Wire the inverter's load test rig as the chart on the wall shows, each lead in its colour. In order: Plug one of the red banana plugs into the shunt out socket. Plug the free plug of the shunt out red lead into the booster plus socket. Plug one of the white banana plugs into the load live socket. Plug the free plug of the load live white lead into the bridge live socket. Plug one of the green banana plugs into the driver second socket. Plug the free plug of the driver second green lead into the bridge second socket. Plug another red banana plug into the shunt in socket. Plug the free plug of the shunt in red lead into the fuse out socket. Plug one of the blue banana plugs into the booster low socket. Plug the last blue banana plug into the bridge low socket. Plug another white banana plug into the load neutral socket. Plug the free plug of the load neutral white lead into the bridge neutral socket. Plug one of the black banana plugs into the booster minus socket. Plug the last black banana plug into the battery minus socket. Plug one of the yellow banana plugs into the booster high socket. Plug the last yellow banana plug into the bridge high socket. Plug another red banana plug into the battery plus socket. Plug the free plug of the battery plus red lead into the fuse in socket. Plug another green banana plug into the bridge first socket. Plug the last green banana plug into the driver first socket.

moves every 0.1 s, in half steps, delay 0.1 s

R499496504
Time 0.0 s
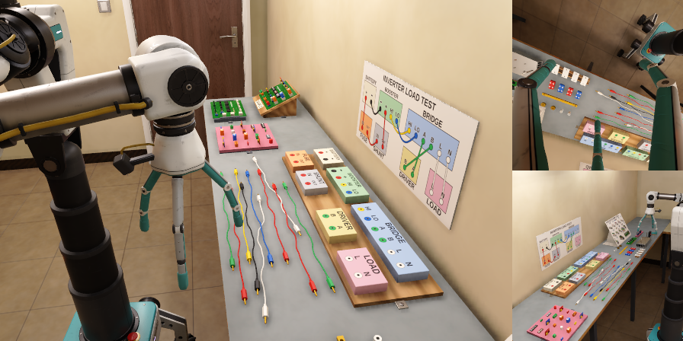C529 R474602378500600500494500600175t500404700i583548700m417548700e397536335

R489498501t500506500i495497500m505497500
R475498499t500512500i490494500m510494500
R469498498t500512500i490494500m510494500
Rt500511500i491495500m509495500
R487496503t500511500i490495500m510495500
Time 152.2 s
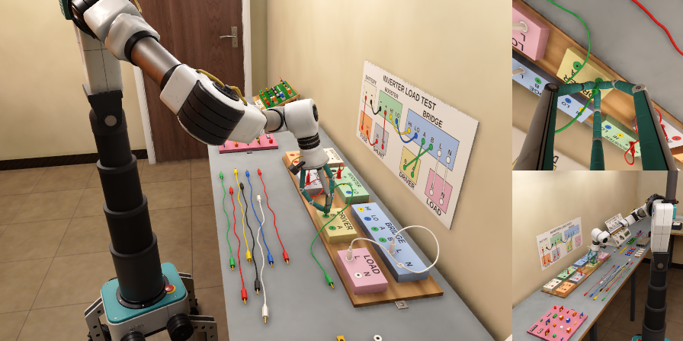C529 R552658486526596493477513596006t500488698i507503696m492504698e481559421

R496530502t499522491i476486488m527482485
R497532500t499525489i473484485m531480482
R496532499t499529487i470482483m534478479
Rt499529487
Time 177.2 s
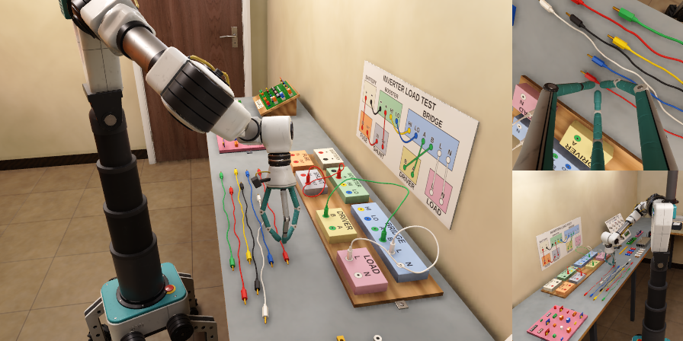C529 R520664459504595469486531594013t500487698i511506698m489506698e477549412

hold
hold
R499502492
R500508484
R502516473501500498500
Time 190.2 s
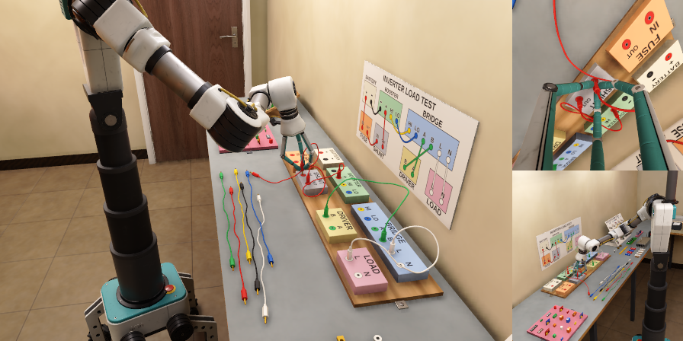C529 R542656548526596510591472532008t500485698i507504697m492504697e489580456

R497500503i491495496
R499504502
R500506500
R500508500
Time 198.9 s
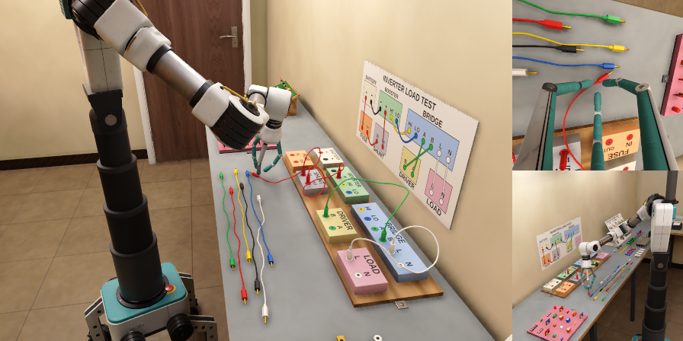C529 R505665561479595523533484593022t500482700i515509700m485509699e490579458

R478524520500498500500
R483522517
R488520511
R492516506
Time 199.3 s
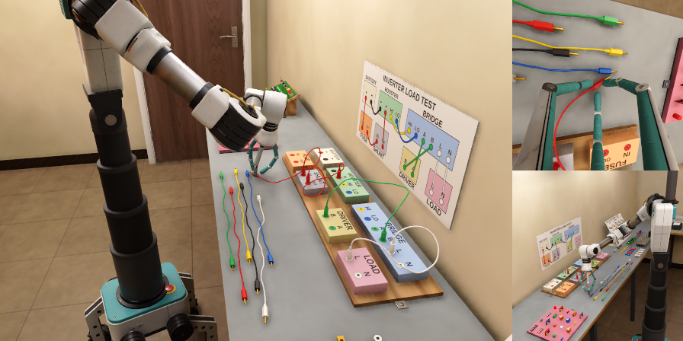C529 R502669564479595523532485594022t500482700i515509700m485509699e489582461

R496514502
R496512502
R493510505
R491508508
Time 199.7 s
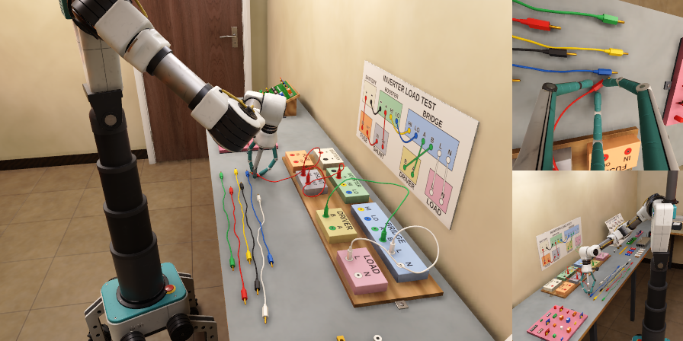C529 R501670564479595523532484593023t500482700i517509699m485509699e489583462

R491508508
R492504506i498500501
hold
hold
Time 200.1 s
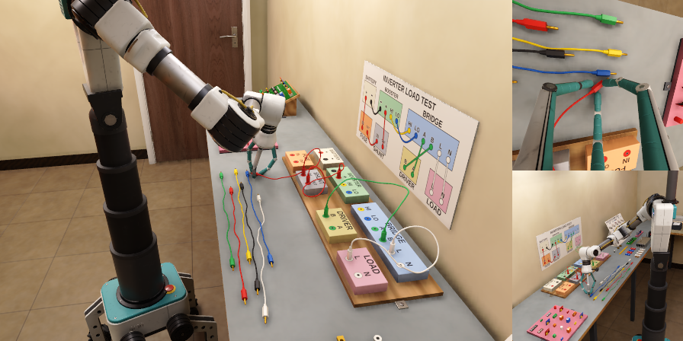C529 R501671565479595523532484593022t500483699i515508699m485509699e489583463

hold
R494508501508500509500t500502500m502499500
R494510501519500518500t500505500i500501500m504498500
R496512499526500525500
R497514500528500526500t500504500m503498500
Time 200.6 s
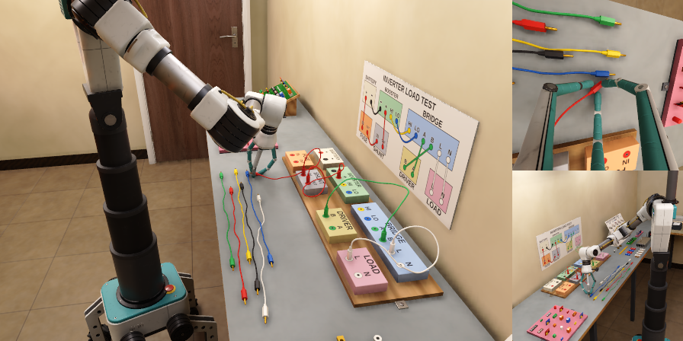C529 R500671565476594526532483593017t500485699i513508699m487508699e488583462

R496512502522500518500t500499500i499499500m500499500
Rt500505498i489493496m509493496
Rt500513495i481488492m518487492
R493506505t500518493i476486489m523484488
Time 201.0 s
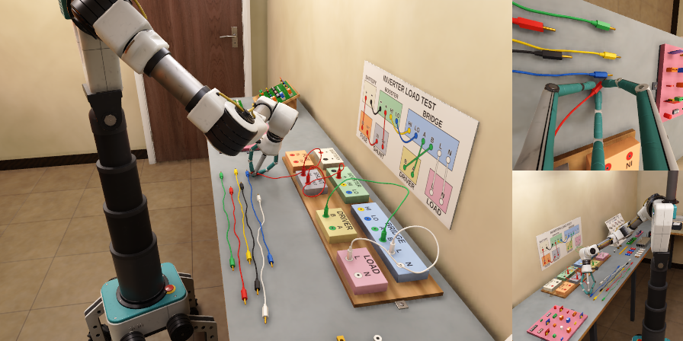C529 R500671566466586537535475590013t500489698i513508699m490508699e487584459

R495500503t500517494i477487490m522484489
R496494502e507492495
R496484502m521485490
R496474502
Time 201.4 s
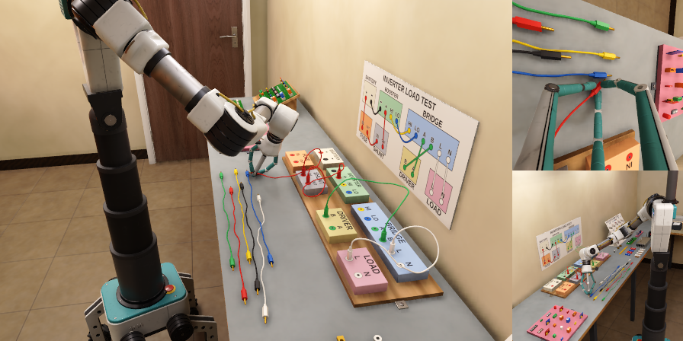C529 R500671566466586538535474590010t500490697i511507698m491506698e487584459

R496460502t500510497i486492494m514490494
R497454500m514489494
R497460500
hold
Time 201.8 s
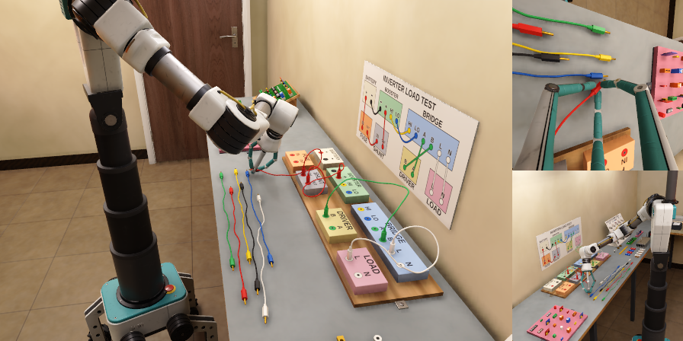C529 R499667566466586538535474590010t500489698i511507698m491506698e488582457

hold
hold
hold
R504474501
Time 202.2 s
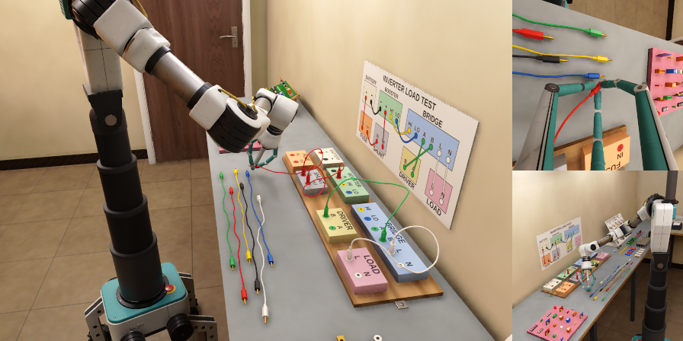C529 R499664566466586538535474590010t500489698i511507698m491506698e489581457

R512446505498498496500t500509497i488494495m512491495
R522404508491490482500t500508498i490494496m510492496
R527376512484482469500t500507499i491495497m509492497
R536362517479474454500t500506499i492496497m508493497
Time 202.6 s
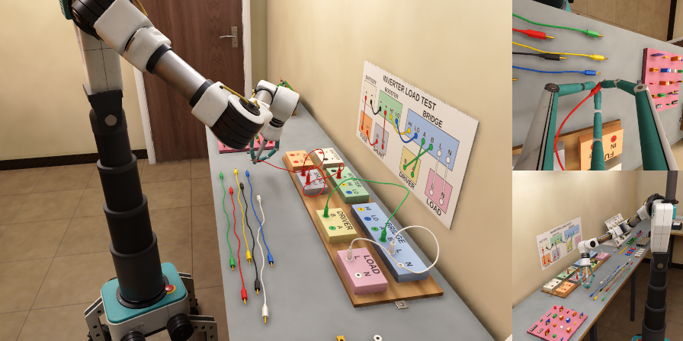C529 R502656567468588535532474591011t500489698i511507698m490506698e491578456

R546366520474470444500t500507498
R559384523472468440500
R569408524469468438500t500506498i493496497m507494497
R575436526469468438500
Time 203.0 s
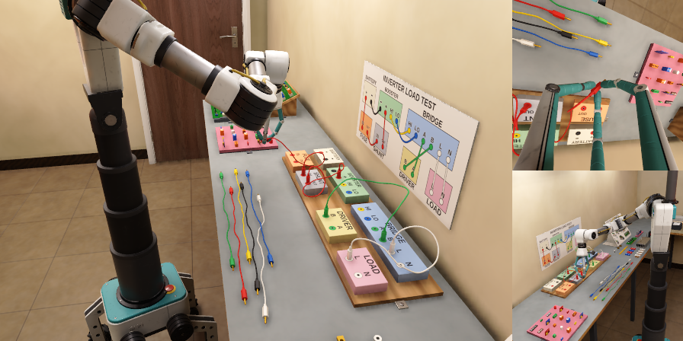C529 R511637568491598520510481598011t500489699i511507698m490506699e499570463

R578460526470468436500
R576488524470466436500
R569510524470466436500t500505498i494496498m506494497
R556530520470466436500
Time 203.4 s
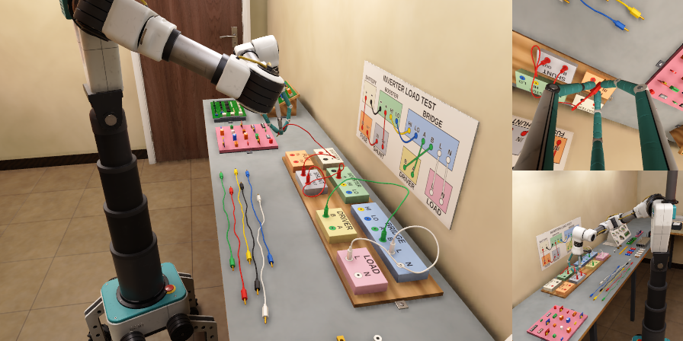C529 R523631571518598506491495600011t500489699i511507698m490506699e503564475

R541544516470466436500t500507498i493496497m508493497e496508551
R527558512472466437500t500506498m507494497
R519568508473468439500t500507498i492495497m508493497
R510574506479474451500t500506498i494496498m507494497
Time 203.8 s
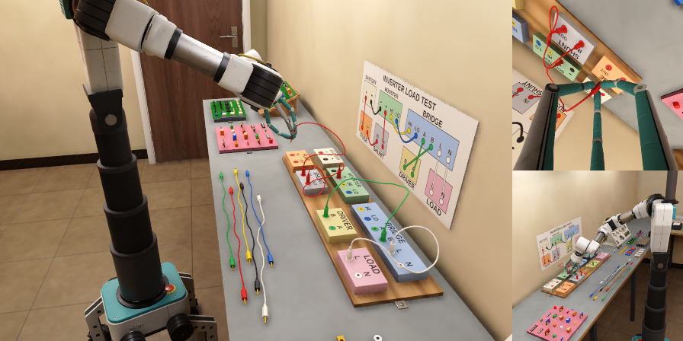C529 R535638573553585497474520595011t500488698i511507698m490505698e503565484

R506574505486482467500i495497498m506494497
R505566504493490481500
R503554503
R502542501
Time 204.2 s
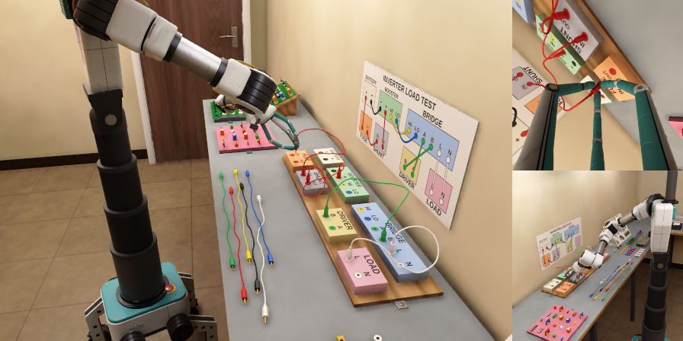C529 R537648574568574496470533590011t500489698i511507698m490505698e500571489

R502528501
R500516500
hold
hold
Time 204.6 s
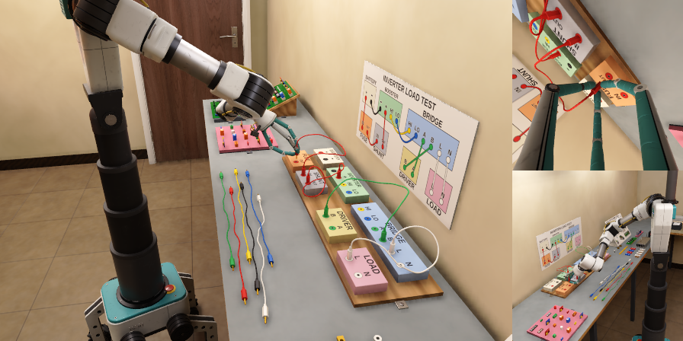C529 R538653574568573496470533589011t500489698i511507698m490505698e498573490

hold
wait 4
R496504502498498499500
R493508502
R490512502497498497500t499506498i496496498m507494497
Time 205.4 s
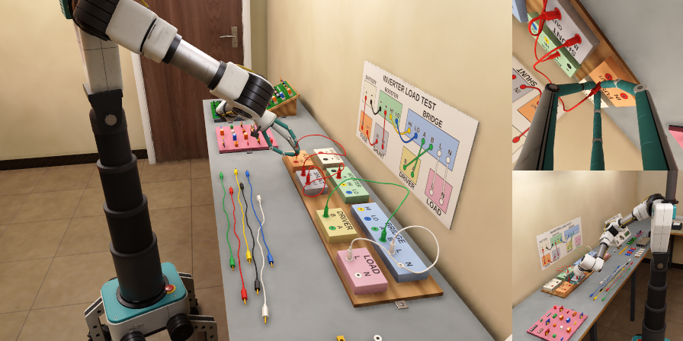C529 R538654574568573496470533589011t500489698i511507698m490505698e498573490

R493512502
R497512503498498499500
R502510504
R503508503
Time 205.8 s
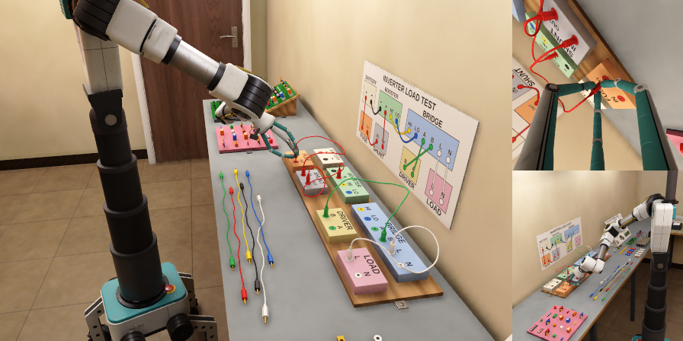C529 R537656574569572496469534589011t500489698i512506698m490506698e497575491

R499506502500500503500
R500502500500500513500e511486493
R503498500501500527500
R506494499501500537500
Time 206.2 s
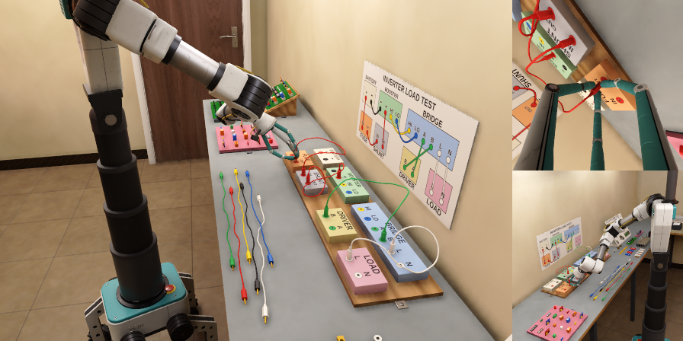C529 R538657574567574496468534589011t500489698i512506698m490506698e497575491

R508494499503500544500
R507494501503500544500
R507494501504500545500t499506498i497499499m507493497
R507494501503500547500
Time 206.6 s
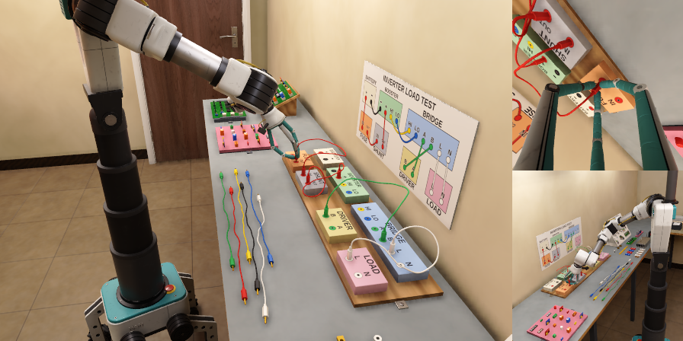C529 R538658574549587497461525589010t500489698i510505698m490505698e501570489

R507492501503500544500
R506494502502500533500
R502496501
hold
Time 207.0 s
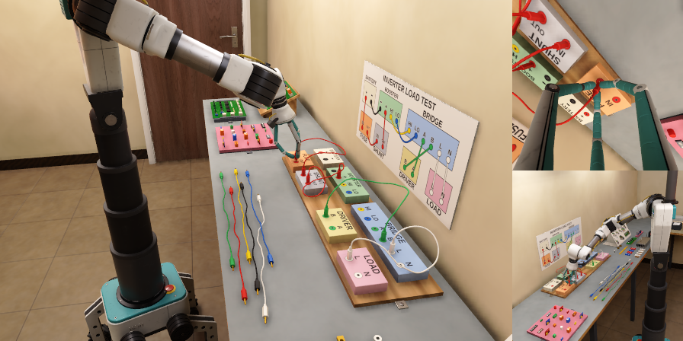C529 R538658574531595498457515589009t500489698i510505697m490504698e503566487

hold
hold
hold
R497500500t499511496i491494496m512490494
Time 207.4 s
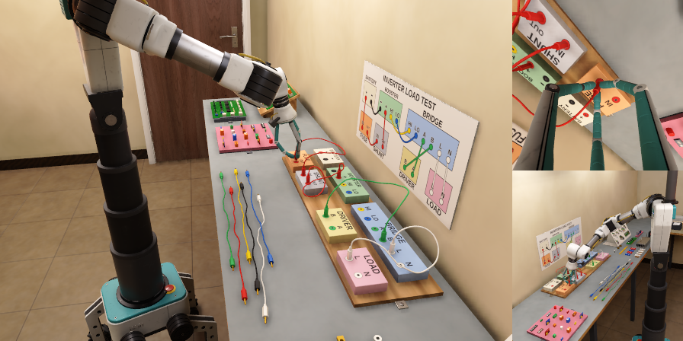C529 R538658574527596498457514589009t500489698i510505697m490504698e503566487

R497502500t499518493i481489491m521485489
R497506500t499520492i479488490m524484488
R497512500t499519492i480488491
R497522500t499522491i477486489m528482485
R497530500t499525489i474484486m531480482
